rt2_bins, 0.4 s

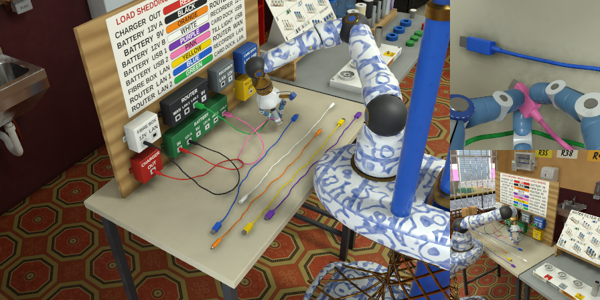R 486 -127 39, -10 -34 -93, 25 90 -36, 10, tips 0 -9 143, 14 5 146, -13 5 146. Base. Camera -273 1089 975, 52 -61 -60, -80 -60 -8

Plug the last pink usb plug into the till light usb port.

0 114 104 137 121 128 207 255 128 129 127 126 127 126 130 127 126 128 128 128
